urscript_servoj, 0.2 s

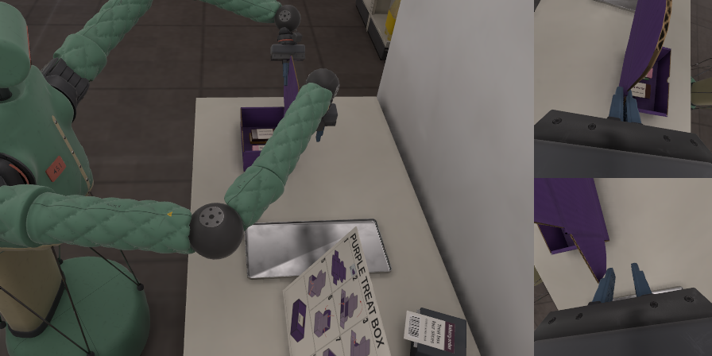R joints 95 9 -82 77 97 -91 -30, 835 185 193, -3 17 -99, 99 14 0, 30. L joints -46 112 44 97 142 -67 -70, 756 457 199, 8 -64 -76, -99 -14 1, 3. Torso joints 519. Base. Camera 728 -913 1103, -1 71 -71, 100 6 5
servoj([1.6539, 0.1652, -1.4243, 1.3356, 1.6941, -1.5931, -0.5248]) # right
rq_move(186) # right
servoj([-0.8047, 1.9523, 0.7750, 1.6881, 2.4738, -1.1686, -1.2168]) # left
rq_move(249) # left
set_torso([0.519])
set_base([0.000, 0.000, 0.0000])

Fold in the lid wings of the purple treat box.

servoj([1.6534, 0.1861, -1.4289, 1.3967, 1.7031, -1.5668, -0.4859]) # right
rq_move(94) # right
servoj([-0.8051, 1.9509, 0.7745, 1.6908, 2.4700, -1.1618, -1.2184]) # left
rq_move(254) # left
